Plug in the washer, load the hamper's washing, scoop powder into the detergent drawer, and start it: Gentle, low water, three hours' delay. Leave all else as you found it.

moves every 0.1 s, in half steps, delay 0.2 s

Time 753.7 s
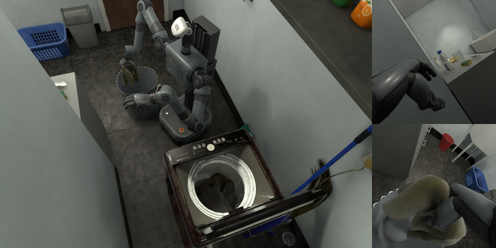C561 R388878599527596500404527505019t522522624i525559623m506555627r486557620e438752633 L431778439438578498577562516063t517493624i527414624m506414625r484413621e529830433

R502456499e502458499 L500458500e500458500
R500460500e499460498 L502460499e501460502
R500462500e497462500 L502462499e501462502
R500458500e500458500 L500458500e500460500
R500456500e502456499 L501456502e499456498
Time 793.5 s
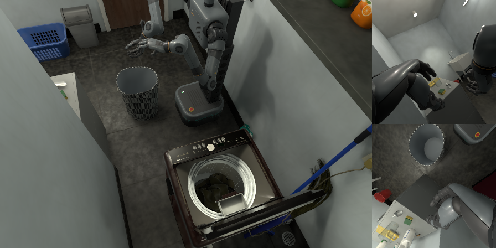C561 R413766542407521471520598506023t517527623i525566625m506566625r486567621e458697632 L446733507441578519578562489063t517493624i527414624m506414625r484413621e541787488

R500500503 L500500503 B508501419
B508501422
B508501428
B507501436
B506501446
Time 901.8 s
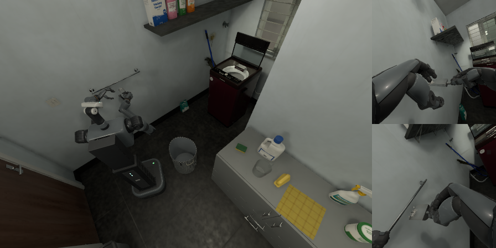C552 R326742562431523568571507570000t517537623i523546620m506557624r486542556e388795475 L299730550559570539480560423053t517488624i527418625m506419625r484418621e251784468

B571495434
B569495435
B567496439
B564496443
R499498498 B559496446
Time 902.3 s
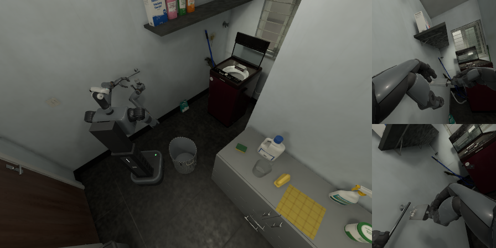C552 R362742600451523584587507549000t517537623i523546620m506557624r486542556e397795496 L333730595567571522460560431053t517488624i527418625m506419625r484418621e263784523

B554497450
B548497458
B542498463
B534498470
R496498495 L496498495 B526499478
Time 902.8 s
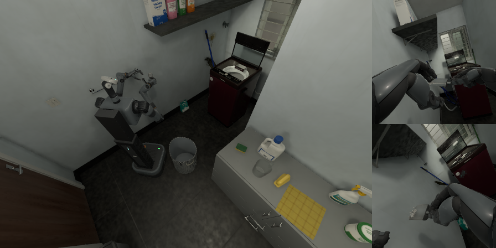C552 R389743618466523591594507533000t517537623i523546620m506557624r486542556e407795510 L360730618570571510449560439053t517488624i527418625m506419625r484418621e280784561

B518499485
R494496496 L494496496 B509499493
hold
hold
hold
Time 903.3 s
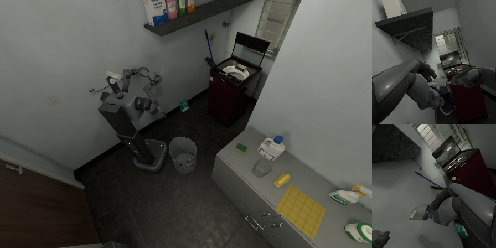C552 R400743624472523593596507527000t517537623i523546620m506557624r486542556e410795515 L370730626570571506445560442053t517488624i527418625m506419625r484418621e285784572

hold
hold
hold
L499500498
hold
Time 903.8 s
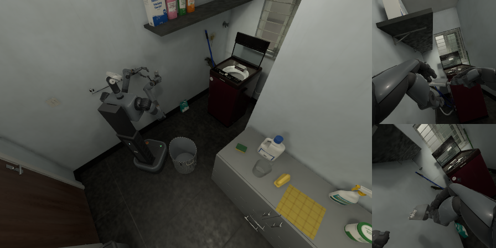C552 R400742624472523593596507527000t517537623i523546620m506557624r486542556e410795515 L370730626571571506445560442053t517488624i527418625m506419625r484418621e285784572

hold
hold
B501500499
B506500495
B513500488
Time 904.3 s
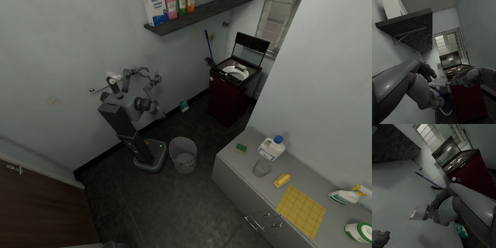C552 R400742623472523593596507527000t517537623i523546620m506557624r486542556e410795514 L371730625571571506445560442053t517488624i527418625m506419625r484418621e286784572

B520500482
B526500479
B532500475
B538499469
R502500499 L502500499 B544499461
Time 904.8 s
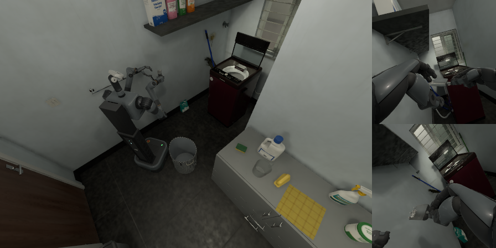C552 R412742627479523595598507520000t517537623i523546620m506557624r486542556e416795519 L383730631571571501441560446053t517488624i527418625m506419625r484418621e296784586

B549499456
B553498451
B558498444
B562497440
B565497437
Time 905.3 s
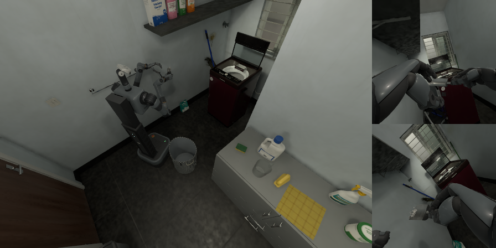C552 R443742636495523597600507503000t517537623i523546620m506557624r486542556e429795529 L415730645570570489433560457053t517488624i527418625m506419625r484418621e323784616

B568496433
L504500499 B570496431
R503500497 B572495430
B573495429
B574495429
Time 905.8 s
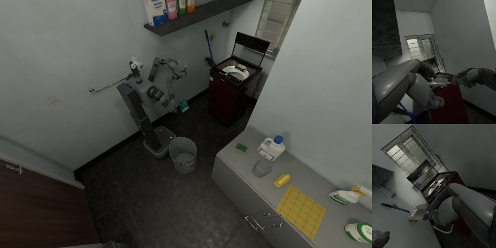C552 R489742638519523595598507479000t517537623i523546620m506557624r486542556e450795537 L464730653565570472424560474053t517488624i527418625m506419625r484418621e369784648

B573495430
B572495431
B571495432
B569495435
B566496437
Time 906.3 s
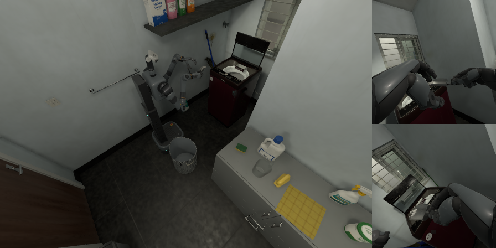C552 R538742627543523587589507454000t517537623i523546620m506557624r486542556e473795541 L518730649555571456420560495053t517488624i527418625m506419625r484418621e425784669

B563496441
R497498499 B559496444
B555497448
B550497455
B545498460
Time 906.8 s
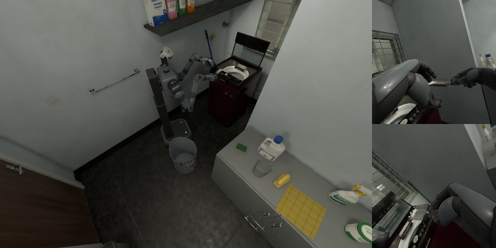C552 R577742607563523574575507435000t517537623i523546620m506557624r486542556e493795538 L563730633544571444421560514053t517488624i527418625m506419625r484418621e475784675

L496498501 B540498464
B534498471
R496498501 B527499477
B521499485
R495496504 L494498502 B515499490
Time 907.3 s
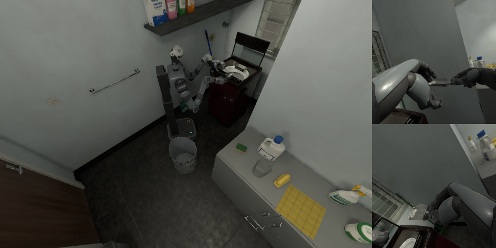C552 R599743590573523564564507424000t517537623i523546620m506557624r486542556e505795535 L589730617534571438424560526053t517488624i527418625m506419625r484418621e506784672

B508499494
R496498501 B504499501
B509499509
B519500519
L505502503 B531500534
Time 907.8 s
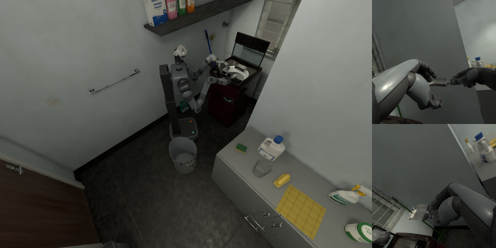C552 R605742588575523563563507422000t517537623i523546620m506557624r486542556e510795535 L595730615533571437425560528053t517488624i527418625m506419625r484418621e513784672

R514508504 B541502549
R511506509 B550503561
L502502508 B557504568
L498500507 B563505571
B567506574
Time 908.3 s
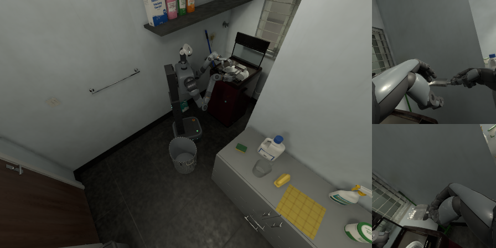C552 R625742611566523572572507431000t517537623i523546620m506557624r486542556e541795548 L612730636541571442422560518053t517488624i527418625m506419625r484418621e523784684

B568506575
R501500504 B567506572
B565506568
B561506562
B555505554
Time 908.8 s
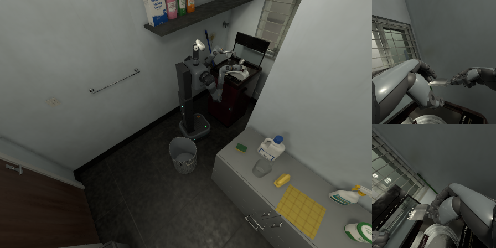C552 R651743662545523586588507452000t517537623i523546620m506557624r486542556e586795580 L631730684555571455420560497053t517488624i527418625m506419625r484418621e533784707

R497498497 B547504544
B538503534
L498496492 B528503524
R496496493 B517502513
R497496490 L498496492
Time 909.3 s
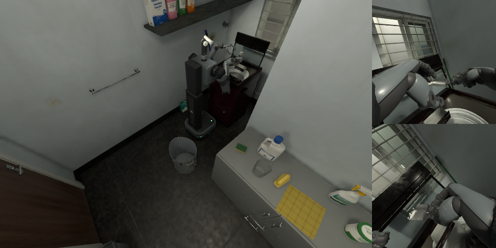C552 R661743705527523593595507470000t517537623i523546620m506557624r486542556e610795607 L638730722562571466422560481053t517488624i527418625m506419625r484418621e537784723

hold
hold
R497498499
hold
hold
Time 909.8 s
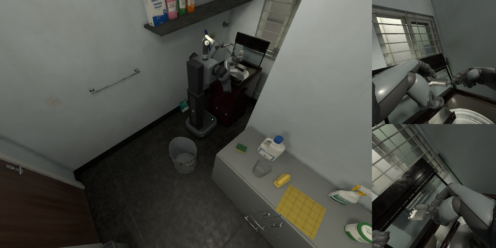C552 R662742704527523593595507470000t517537623i523546620m506557624r486542556e611795608 L638730722562571467422560482053t517488624i527418625m506419625r484418621e538784724

hold
hold
hold
hold
B500500500
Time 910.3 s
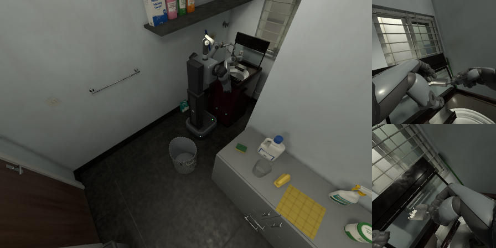C552 R661742705527523593595507471000t517537623i523546620m506557624r486542556e611795608 L638730723563571467422560481053t517488624i527418625m506419625r484418621e538784724

R504504499
R517514494496494501500
R533526491492490501500
R550540486488486502500
R564552483484482503500
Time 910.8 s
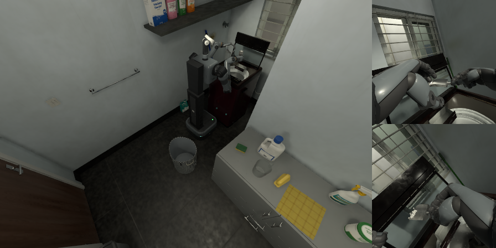C552 R664744705524525594596507473000t517537623i523546620m506557624r486542556e612795605 L638730723563571467422560481053t517488624i527418625m506419625r484418621e537784724

R568560484476478504500e539478445
R563560488472480503500e550470454
R550550492467484502500
R534542500463488504500
R523536505461492502500
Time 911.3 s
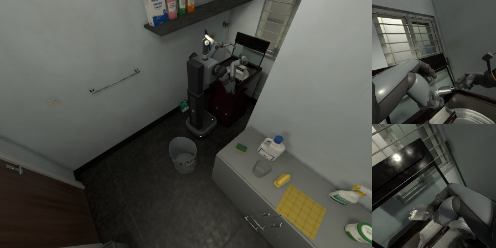C552 R679760701507544589599506489000t517537623i523546620m506557624r486542556e622789594 L638730723563571467422560481053t517488624i527418625m506419625r484418621e538784724

R516534510462492500500
R510528511461492498500
R507520515463492495500
R504508518465492488500
R501500521467490483500
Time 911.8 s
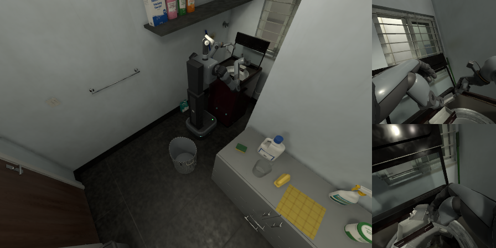C552 R684770702500572569600504496000t517537623i523546620m506557624r486542556e634781598 L638730723563571467422560481053t517488624i527418625m506419625r484418621e538784724

R498496520470486480500
R495494518475484476500
R496494514481480475500
R497494511485478473500e517478488
R497494509487476473500
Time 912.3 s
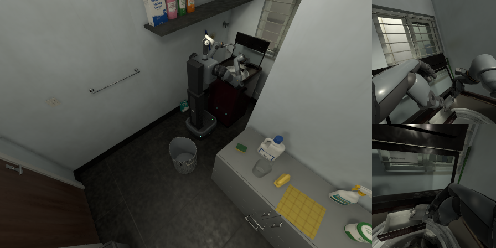C552 R684770707509588546598484511000t517537623i523546620m506557624r486542556e641774602 L638730723563571467422560481053t517488624i527418625m506419625r484418621e538784724

R497492509489476474500
R497494509489474474500
R495496510489474474500
R496496506491474473500
R497496505493474473500
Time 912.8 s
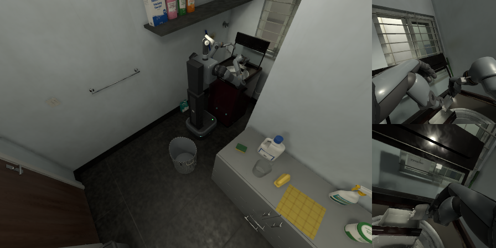C552 R684769709520590540588466533000t517537623i523546620m506557624r486542556e644769598 L638730723563571467422560481053t517488624i527418625m506419625r484418621e537784724

R499498503496472474500
R498500501498472473500
R496500499498472475500
R497500499498470475500
R497498499500470475500e503480463
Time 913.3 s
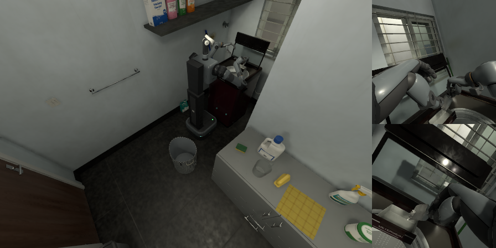C552 R684769710532585541566449555000t517537623i523546620m506557624r486542556e645766589 L638730723563571467422560481053t517488624i527418625m506419625r484418621e538784724

R497500499500470475500
R500500500498472475500
R500500500498472475500
R499502498498470475500
R499502498500470475500
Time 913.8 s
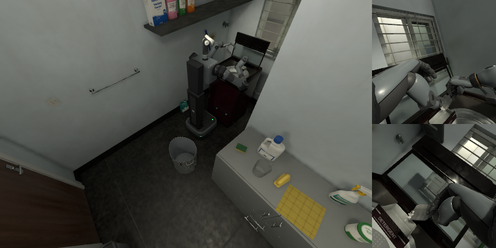C552 R684768710538578550535438570000t517537623i523546620m506557624r486542556e645761581 L638730723563571467422560481053t517488624i527418625m506419625r484418621e538784724

R499502498501470477500
R499502498501470477500
R499500498500470475500
R501500497500472475500
R501500497501472477500
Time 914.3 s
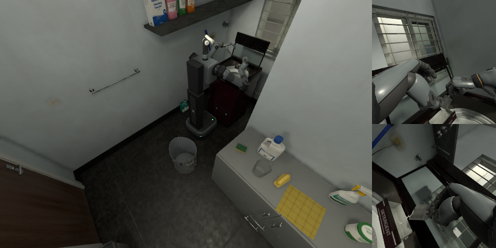C552 R684768710540569561499434575000t517537623i523546620m506557624r486542556e646757577 L638730723563571467422560481053t517488624i527418625m506419625r484418621e538784724

R499502498501470477500
R499502498500470475500
R501500497500470475500
R501500497500470475500
R501500497501470477500
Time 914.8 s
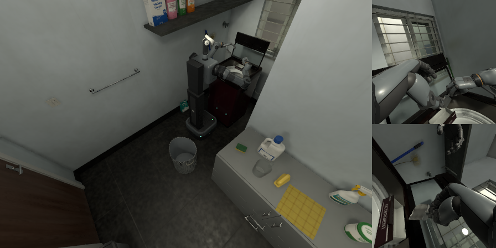C552 R684768710537559571464438570000t517537623i523546620m506557624r486542556e648752577 L638730723563571467422560481053t517488624i527418625m506419625r484418621e538784724

R501500497499472479500
R501500497499474479500
R502500499500478481500
R500500500499484485500
R500498500500490494500
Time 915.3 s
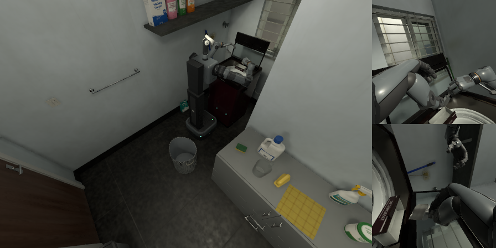C552 R684768710529552580436449557000t517537623i523546620m506557624r486542556e651747580 L638730723563571467422560481053t517488624i527418625m506419625r484418621e538784724

Rt507541476i499487493m500472480
R500500500500500500500
hold
hold
R494480489
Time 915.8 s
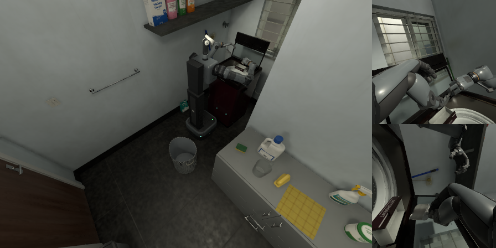C552 R684768710527551582430452553000t517537623i523546621m506557624r486542556e652747581 L638730723563571467422560481053t517488624i527418625m506419625r484418621e538784724

R491464480501502502500
R498470469504508507500
R507486464509516514500 L496498499501500502500t500498500i500502500m500501500r500502500
R514494460511522522500 L486488502499502509500t500493500i500503500m500502500
R519494456513524525500 L477476506497504518500t500497500i500502500
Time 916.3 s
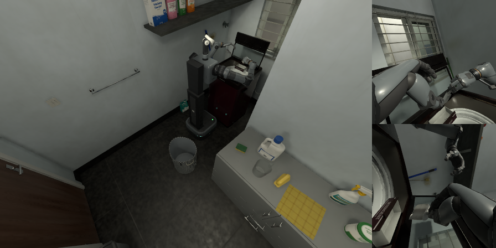C552 R684763705528550582434448555000t517537623i523546621m506557624r486542556e649746574 L638730723562571467422560481053t517488624i527418625m506419625r484418621e538784724

R519494456513526525500 L466466500498504526500t500493500i500504500m500503500r500502500
R519492456512526523500 L465462488500500534500t501482497i499511499m500506499r500504500
R519492454512526523500 L474468477503492535500t500499500i500501500m500501500
R519492454513526525500 L490480470505484534500t501491498i500506499m500505499r500504500
R517492455513524525500 L507498464507478529500t499507501i500499500m500502500
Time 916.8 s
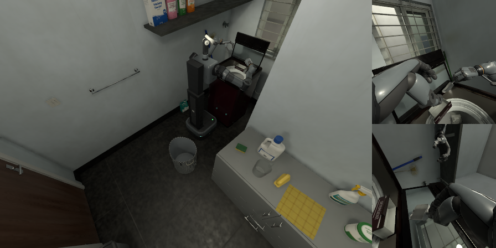C552 R689761693536549580461430560000t517537623i523546621m506557624r486542556e640753563 L630723722546582465411542481032t517474623i526427624m506424624r485422621e544772734

R515492455513524525500 L522512463510476524500t500503501i500501500r500502500
R513492456510526524500 L530528463513472521500t500502501r500503500
R512490454510526524500 L536542461514470518500t501489499i500505500m500502500r500504500
R514486451510526524500 L539554460519472513500t500498500i500503500m500504500
R515486449510526524500 L542564461521472508500t500488497i500506499m500504499r500504500
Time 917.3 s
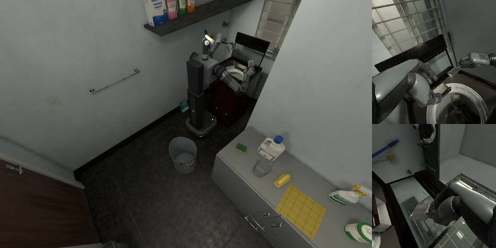C552 R693759681542550575493419558000t517537623i523546621m506557624r486542556e628763556 L634727713530593481410522463034t517477623i526427624m506426624r485427621e553762736

R514486451510526524500 L542574461524472503500t499503500i500500501m500501500r500502500
R512484454511526526500 L538582462525474498500t499501501i500502501m500504501r500504500
R511482456511526526500 L535586465525476494500t501494499i500504499m500502500
R512480458511526526500 L532592469526478489500t500501501i500502500m500501500r500501500
R511478463511526526500 L527598472527482485500m500501500r500502500
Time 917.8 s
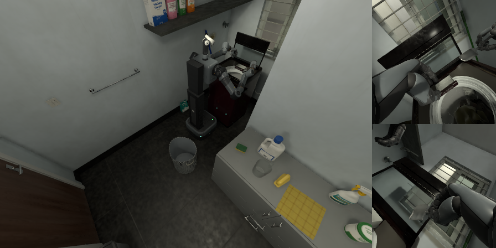C552 R697755667547554569526416548000t517537623i523546621m506557624r486542556e616772554 L645746703528596508420527446024t517472623i525432625m506431625r486432621e557762733

R510478465511524526500 L525602479526488483500t501493498i500505499m500504499r500504500e491518492
R510476467511522526500 L522604491522498484500t500499500i500502500m500502500r500502500e482518502
R511476469511522526500 L521602506517506488500t500498500i500504500m500504500r500504500e470520510
R509474470511524526500 L516594530503516497500m500503501e454516526
R509474470509524529500e508506512 L516580554492524507500t499499501i500504501m500504501r500504500e442504542
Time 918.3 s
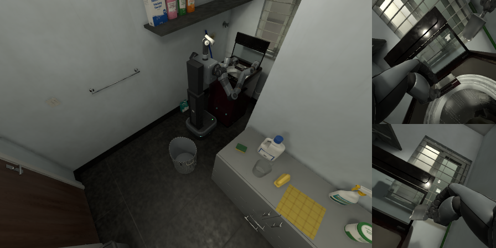C552 R700750657548559564555422530000t517537623i523546621m506557624r486542556e612778557 L653772699538587532432550447015t517467623i525437624m506434624r486436621e553767731

R509474470509524529500e514500510 L515558573484526516500t500498500i500503500m500505500r500503500e448488547
R509474470511522526500e516498511 L518532580480522521500t501490497i500506498m500504498r500504500
R511476469510522524500e519498513 L522508573479512526500t503475490i499514494m500508496
R509478470508522525500 L525494557482506527500t500499501i500503501m500504501r500504500
R508480472507518523500 L524490534487502525500t499506503r500505500
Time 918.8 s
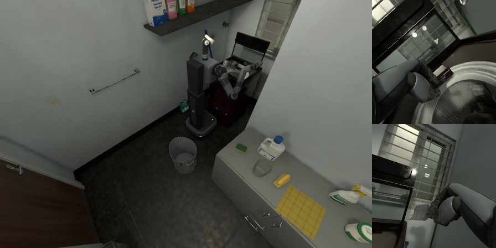C552 R703743649546565560578438509000t517537623i523546621m506557624r486542556e615779560 L657789715532593517418536456003t518461622i524443623m506441623r486442621e543764741

R508484479506514517500 L516492518492500521500t499505503i500501501m500502502r500505500
R504488488503508510500 L506492506496500512500t500499501i500504500m500505500r500504500
L501496502t500497501
Lt500496500m500501500
Lt502485494i499509496m500505497
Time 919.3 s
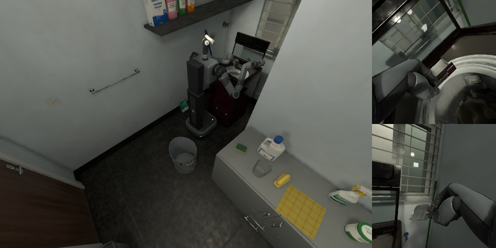C552 R705739643543569558587450495000t517537623i523546621m506557624r486542556e619777562 L661787721515599508412517455000t517461623i524447625m506448625r487448621e549758742

Lt503474488i499516493m500508496
Lt505467482i498521490m500510495
L500502500t504475488i499516492m500507496
L503522497t503484493i499511495m500505498
L510544497501500497500t502493497i500506498m500502499
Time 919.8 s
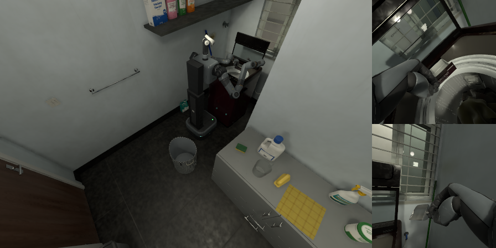C552 R704739643543569558587450496000t517537623i523546621m506557624r486542556e619777562 L661787721516598508412517455000t515455622i524449625m506450624r487449621e549758742

L515552501503500495500t501501499i500502499m500499500
L518548511504500492500t500501499i500501499
L523532520505500490500t500500499
L527518525505500490500i500501500e505502496
L532506527506502487500e510496497
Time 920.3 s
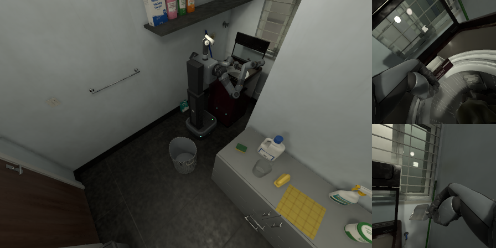C552 R704739643543569558587450496000t517537623i523546621m506557624r486542556e619777562 L665798722519598510413522455000t516458622i524448624m506449624r487449621e549763738

L535502531506500485500
L540502533508500485500
L541502535508500485500
L538500532508500485500
L533500529506500487500m500500501
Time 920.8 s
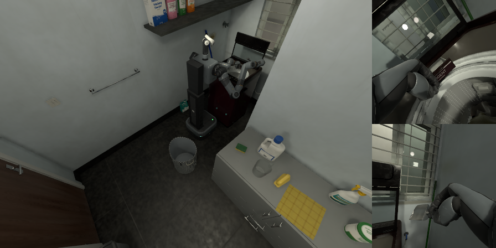C552 R704739643543569558586450496000t517537623i523546621m506557624r486542556e620777562 L675799730531594516416535457000t516459622i524448625m506449624r487449621e552763736

L528500522505500490500
L523500518503500491500i500502499
L515500514502500493500t500498500
L510500511503500495500
L509500510
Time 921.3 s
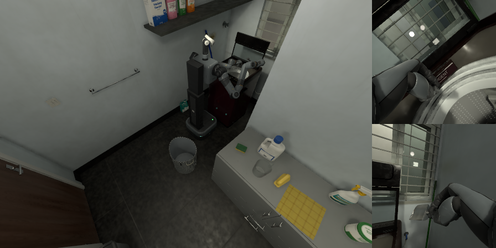C552 R704739643543569558586450496000t517537623i523546621m506557624r486542556e620777562 L683799736540589520420545459000t516459622i524448625m506452624r487451620e555764733

Lt500497499
Li500502500m500496501
Lt500497499
hold
L509502510t500497499m500495502
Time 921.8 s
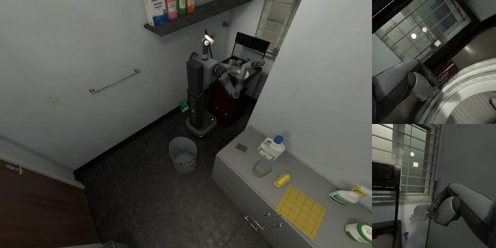C552 R704739643543569558586450496000t517537623i523546621m506557624r486542556e619777562 L683799737541588521421547459000t516460623i524449625m506454623r487453619e555764732

L513502513t500498499
Li500502499
L508502510m500494502
hold
Lt501497499m500493503
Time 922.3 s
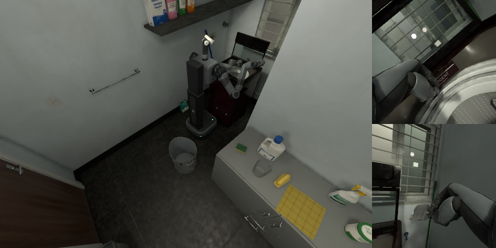C552 R704739643543569558586450496000t517537623i523546621m506557624r486542556e619777562 L684799737542588522422547459000t516462623i524450624m506454622r487454619e556764732

L504500507
L491498497496502506500e494490515
R503502503 L473490482494502513500e485486524
L460466467492500515500m500496501e482482529
L454440462492500515500t501498499m500499500
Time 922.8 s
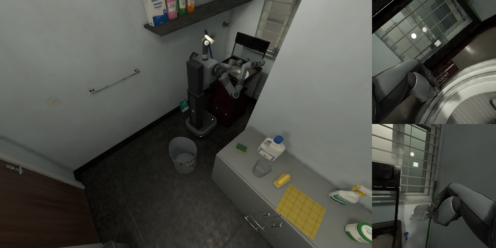C552 R704739643543569558587450496000t517537623i523546621m506557624r486542556e619777562 L683799737540590520420544459000t517461622i524449624m506449625r487450621e554763735

L468428475496500512500t501500499i500500499m500499500r500498500
L486424488499500509500t500504500i500496500m500496500r500496500
L495416497t500510500i501490500m500491500r499491500
L496404499501500504500t500507501i501493501m500494500r499494500e510454518
L494398500503502503500t500509501i501490501m500491500r499491500e512448517
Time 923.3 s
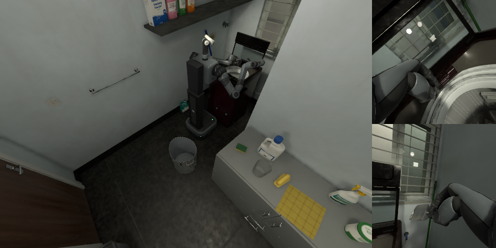C552 R704739643543569558586450496000t517537623i523546621m506557624r486542556e619777562 L675782730531594517416535457000t516463622i524447624m506445625r487446621e553756740

L492396501t500504501i500495501m500495500r500495500e511450515
L490398501503502501500t500508500i501491500m500491500r499491500e511450513
L489400506503502503500t500502500i500497500m500497500r500497500
L490398508501504502500t500506500i501493500m500494500r499493500
L490398509501504502500t500502501i500497500m500498500r500497500
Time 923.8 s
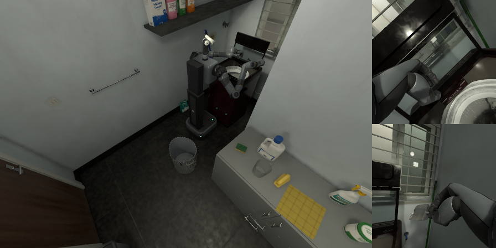C552 R704739643543569558587450496000t517537623i523546621m506557624r486542556e620777562 L673755730529594518415534460024t516474623i525434625m506433625r486434621e556742744

L489398512502504499500t500507501i501493500m500493500r499493500
L490400514502506499500t501502500i500498500m500498500r500498500
L491402518499508498500t501505500i501494500m500494500r499494500e502450506
L490400522499508498500t501500500i500499500m500499500r500499500e500446506
L491402524501510496500t500505500i501494500m500494500r499494500e500452506
